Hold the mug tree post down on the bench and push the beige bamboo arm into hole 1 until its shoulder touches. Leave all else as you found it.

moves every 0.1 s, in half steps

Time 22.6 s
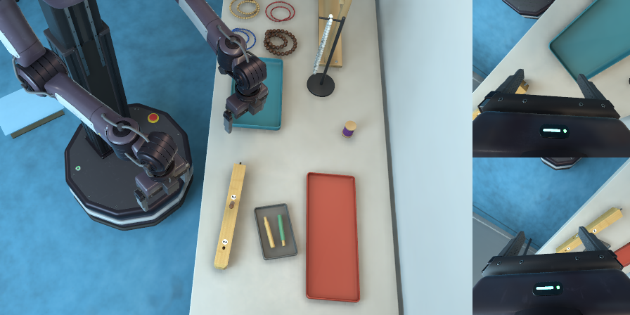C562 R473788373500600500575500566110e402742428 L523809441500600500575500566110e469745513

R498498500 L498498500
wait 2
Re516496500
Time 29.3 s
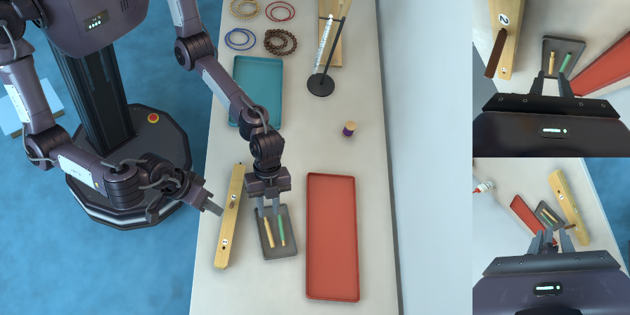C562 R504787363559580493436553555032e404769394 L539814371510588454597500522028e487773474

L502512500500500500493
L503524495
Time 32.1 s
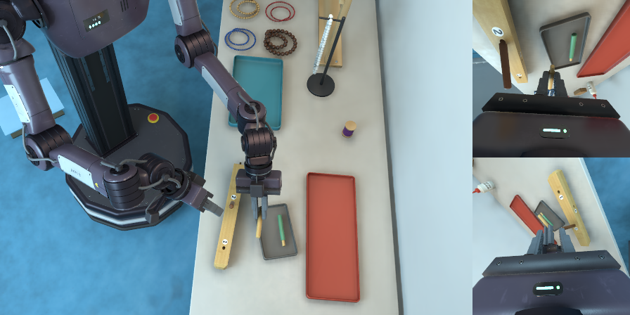C562 R504787363559580493436553555032e404769394 L533810368510580441596477485011e486776478

R509498504e501490489 L466454504487548472500
R514500507e502486485 L466454504487550474500
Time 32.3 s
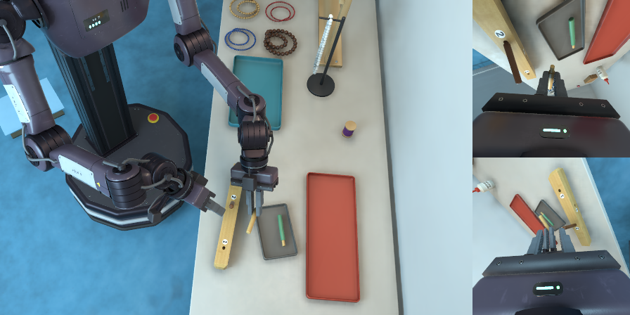C562 R505788363559580493436553555032e404768393 L529805368507577436589466469011e486778481

R518502506e507488488 L467456506489548474500
R522502505498500500500e513490493 L468460506490542476500
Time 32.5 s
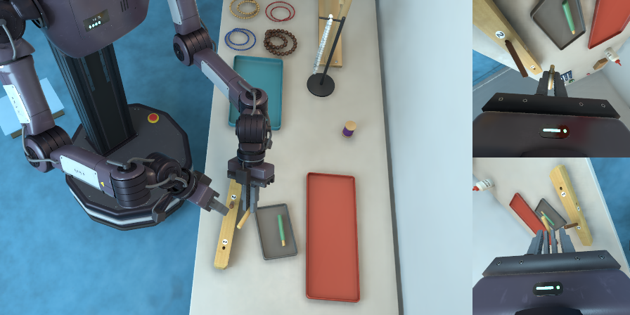C562 R508788364559580493436553555032e405767392 L525800369502573432578456455011e485778482

R522502507 L472466505491536482500
R516500508 L481476505493526487500
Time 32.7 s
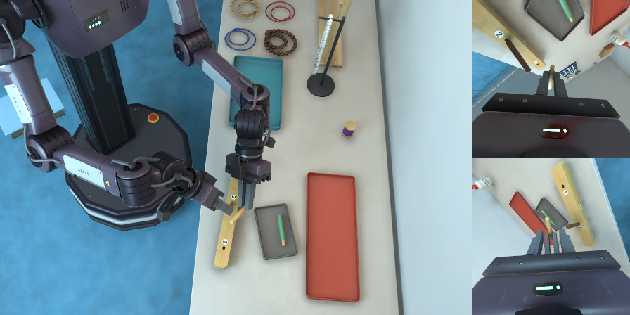C562 R510788364559580492435553555032e406767392 L523798369499572430570451449011e485779482

R509498504 L486484503496516491500
R505498503 L493490504
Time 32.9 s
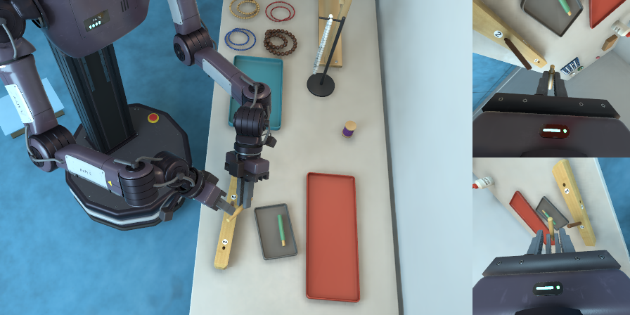C562 R511788364559580492435553555032e407766392 L522796369497570429565447445011e485779482

L499494502500502498500
hold
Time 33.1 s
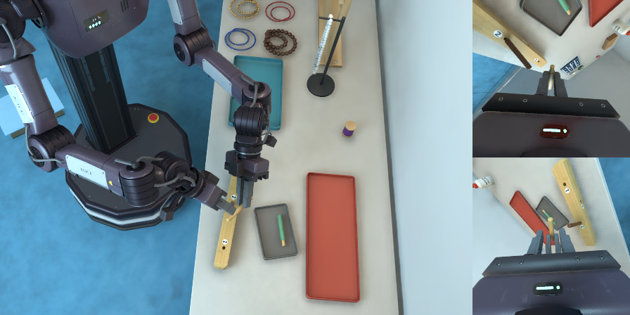C562 R512788364559580492435553555032e407766392 L522796369497570429564447445011e485778482

hold
R504508501
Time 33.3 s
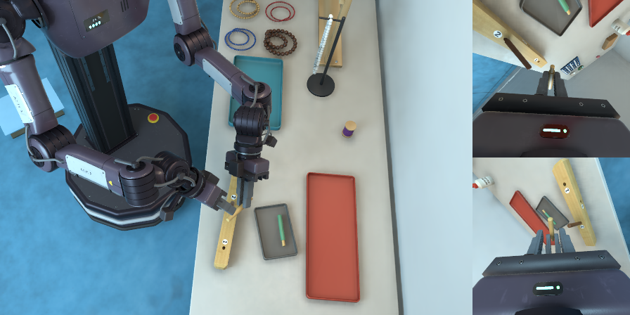C562 R512789364559580492435553555032e407766392 L522796369497570429564447445011e485778482

R515518500
R523530500
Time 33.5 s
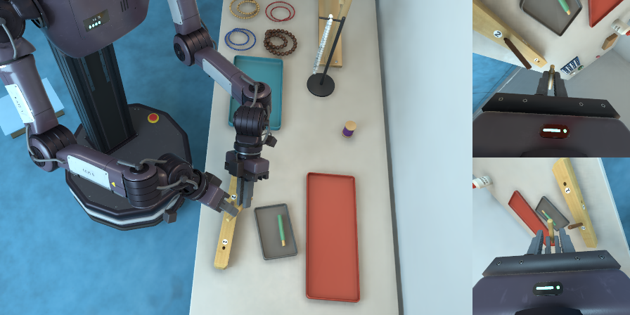C562 R514791364559580492435553555032e407766392 L522796369497570429564447445011e485778482

R527534500 L499500502
R519528501
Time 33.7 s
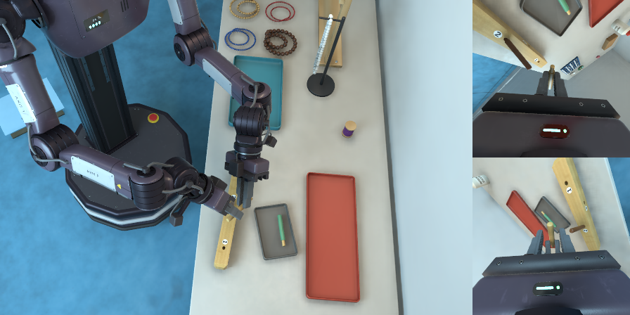C562 R517796364559581492435553555032e408766393 L522796369497570429564447445011e485779482

R511514501 L499498502
hold
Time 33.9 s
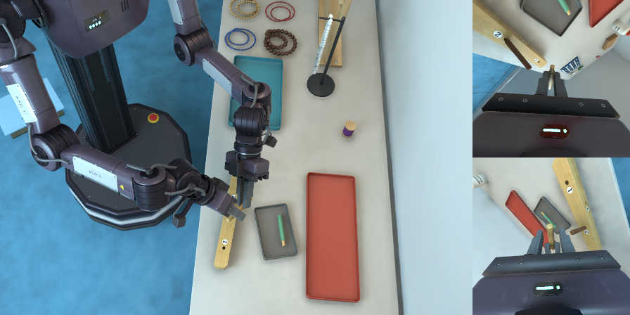C562 R518797364559580492435553555032e408766393 L522796369497570429564447445011e485779482

R500498502
hold
R499498502500500500468
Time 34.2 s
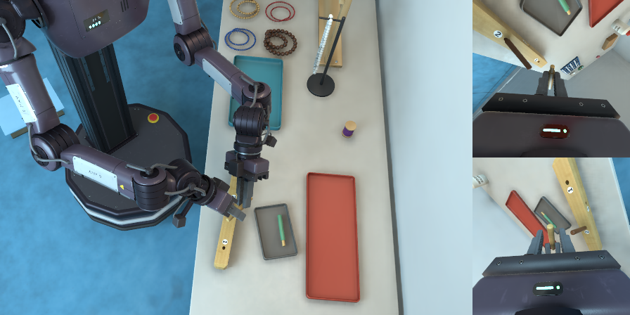C562 R518797364559580492435553555032e408766393 L522796369497570429564447445011e485779482

hold
hold
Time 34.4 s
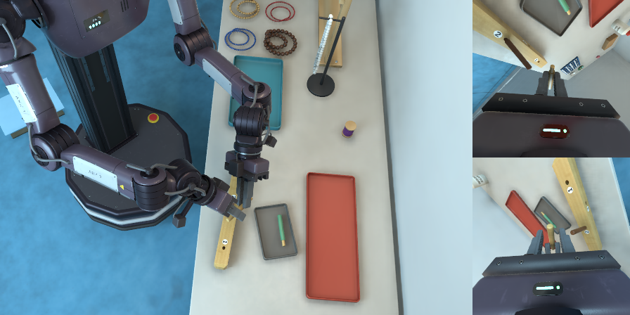C562 R518797364559580492435553555030e408766393 L522796369497570429564447445011e485779482

hold
hold
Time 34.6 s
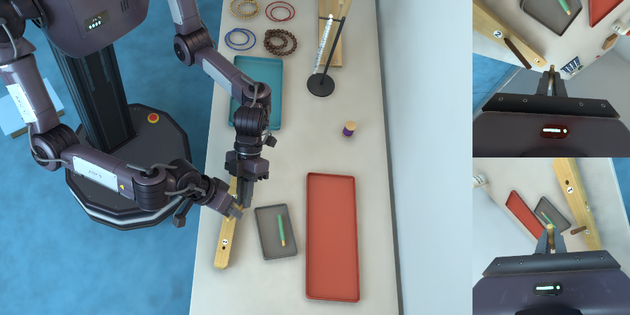C562 R518797364559580492435553555011e408766393 L522796369497570429564447445011e485779482

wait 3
L499498502500500500517
hold
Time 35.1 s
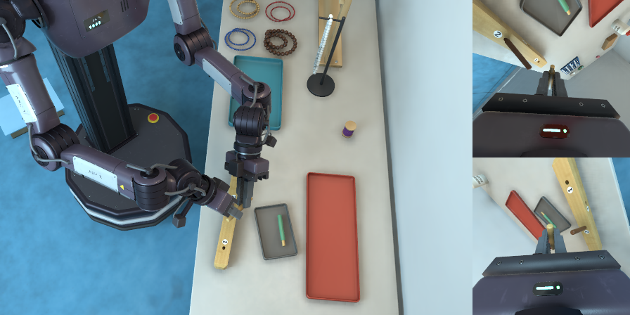C562 R518797364559580492435553555011e408766393 L522796369497570429564447445011e485779482

hold
hold
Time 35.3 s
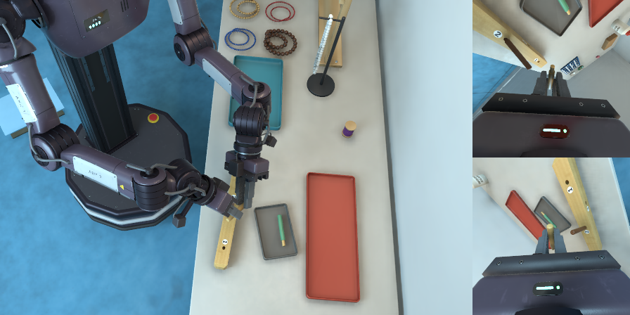C562 R518797364559580492435553555011e408766393 L522796369497570429564447445026e485779482

hold
hold
L500494506
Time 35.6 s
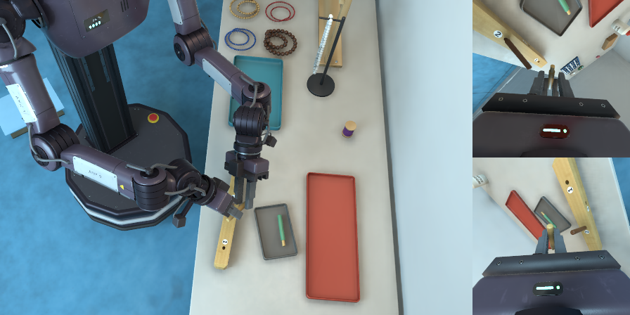C562 R518797364559580492435553555011e408766393 L522796369497570429564447445028e485779482

L503488514
R498498500499498502500 L504486524501504496472
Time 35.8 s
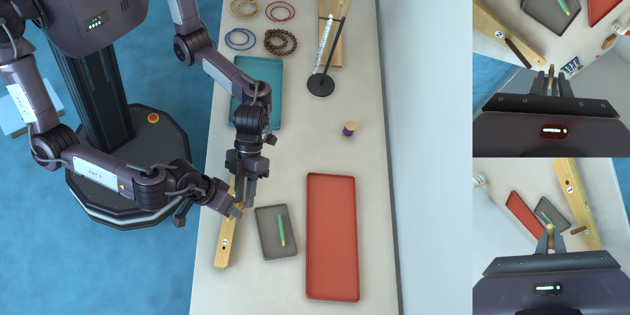C562 R518797364559580492435553555011e408766393 L522795370497570429564447445028e485779482

R497500497495498505500 L504486534503508487500
R495502489490496509500 L504492540504514474500e507508521
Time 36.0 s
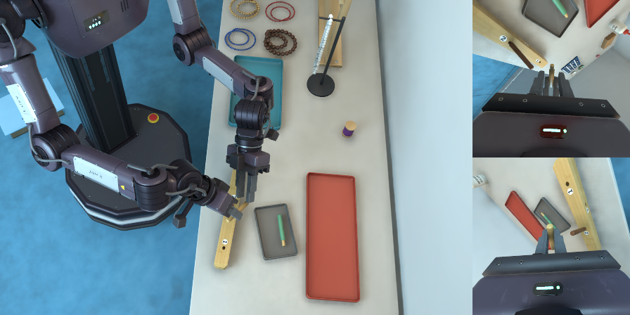C562 R518797363557581491434552554011e409766393 L523793374499571430560444443028e485779483

R491502482484492512500 L501502539506524459500e522510540
R488504476480490517500 L499512537510528450500
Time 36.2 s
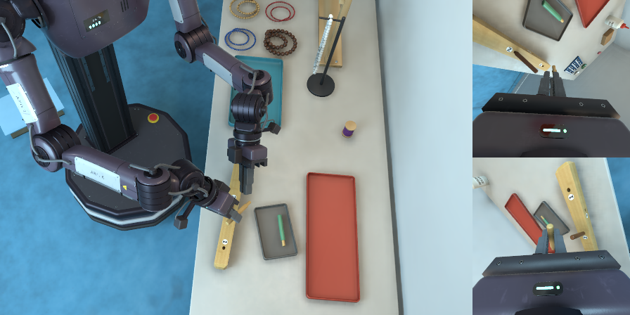C562 R517798362555583489431552550011e410764391 L523793377502572431551440438007e487781488

R486506470475488523500 L499518535513530445500
R485508467471486526500 L496522534513532443500
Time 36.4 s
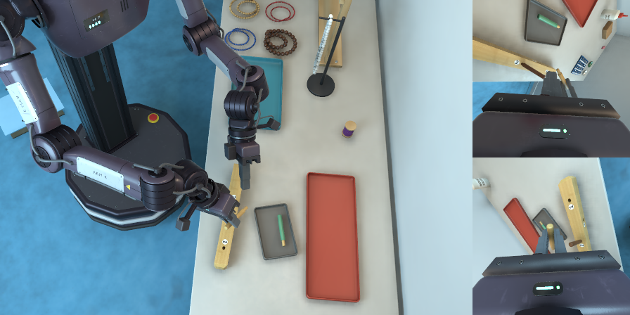C562 R516799358547586483423550540011e411761389 L523796382512575434524434429000e493781495

R487506464471486526500 L498522532510534442500
R485506465471486526500 L496524532510534442500
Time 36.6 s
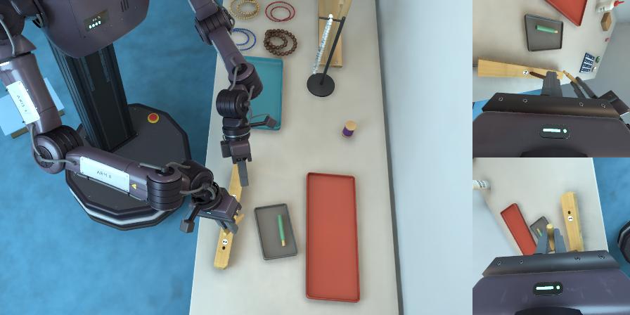C562 R515800354542588477418547533011e413757387 L523798384518574435506434425000e501780504

R485504465471486526500 L495524530511532444500
R485504465469486526500 L495526530511532444500
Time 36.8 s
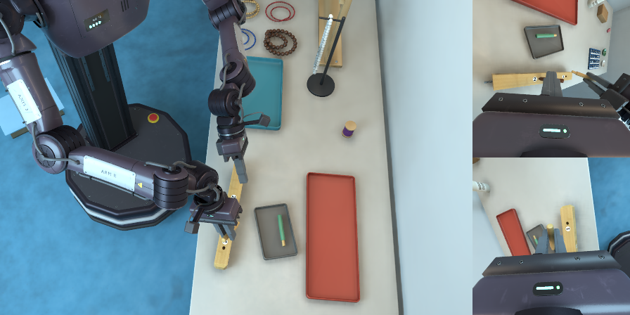C562 R513801349532589468411540521011e415754385 L522801389528571436476440423000e511775512

R484504463469486526500 L493528531511532444500
R485504465471486526500 L493532531511532444500
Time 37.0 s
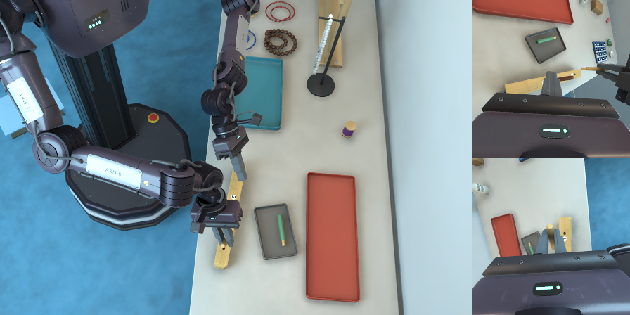C562 R511801345525588459406532511011e416751384 L522804392535567435455451425000e520768516

R485502467473486523500 L493532531510532442500
R489506472474488521500 L493534531511532444500
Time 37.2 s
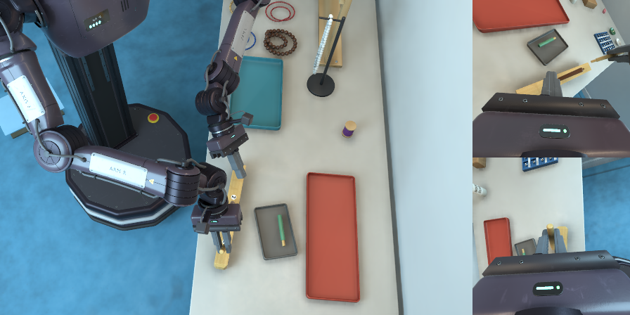C562 R510802341519585451403524503011e418749383 L522808395541561433436467431000e526761517

R491510480480490517500 L493536529511530446500
R493512489485492514500 L492538525509526454500
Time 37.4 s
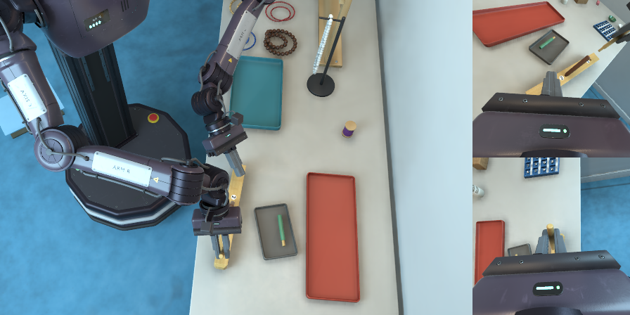C562 R509803338515582445401517498011e419747382 L521812398545555430423484438000e530756516

R494514500490494509500 L492540518506518466500
R497512505 L495538512505510480500
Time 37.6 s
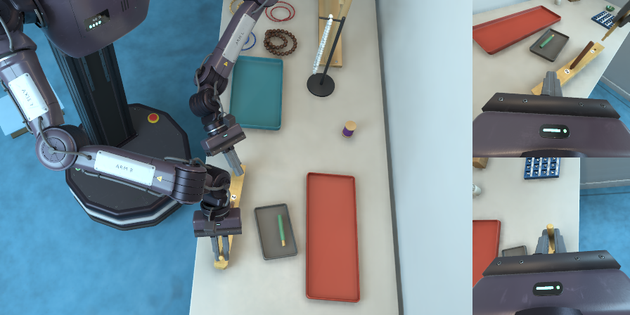C562 R509805338514580442401513495011e419747382 L521817400547551428418497444000e530756513

R497510505 L493534506
R497504505 L495530505502502500500
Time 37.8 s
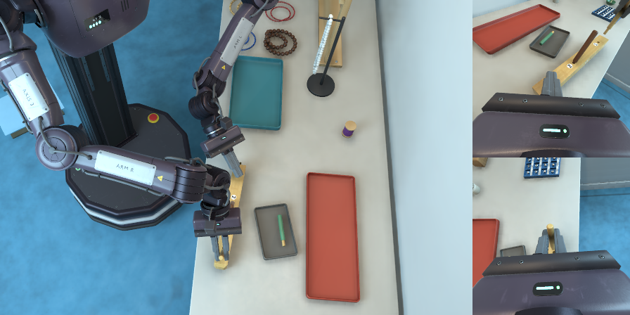C562 R509806338514580442401513494011e419747383 L521819401548550428416500445000e530757512

L495526505504500501500
R499500502 L494532510
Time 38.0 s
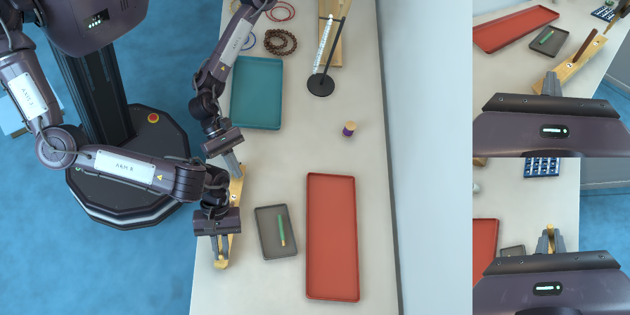C562 R509806339514580441401513494011e419747383 L520820401548549427416500445000e529757512

L494536510509500502500
L496538509
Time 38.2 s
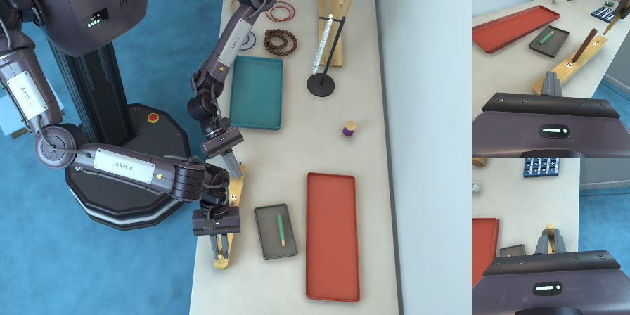C562 R509806339514580442401513494011e419747383 L520820401548549427417500445000e529757511

hold
L497538511
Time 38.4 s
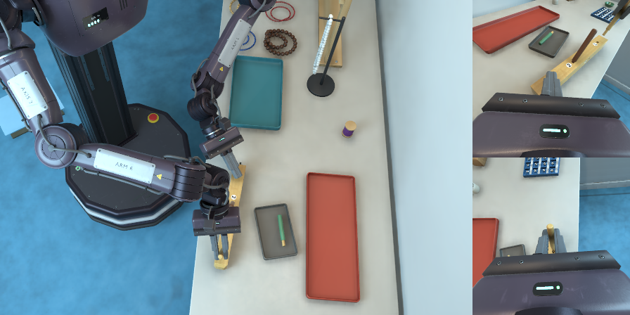C562 R509806339514580442401513494011e419747383 L520820400548549427417500445000e529757511

L497538511511502503500
hold
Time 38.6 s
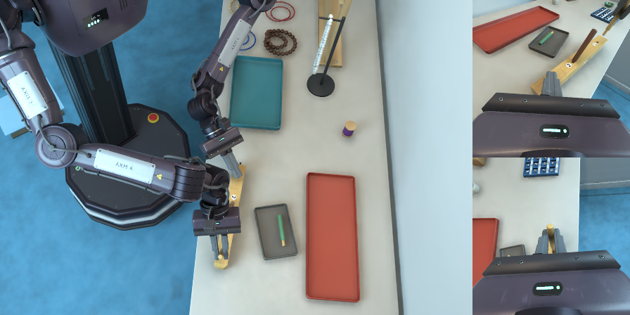C562 R509806339514580442401513494011e419747383 L520820400548548427416500445000e529757511

hold
hold
R501500498
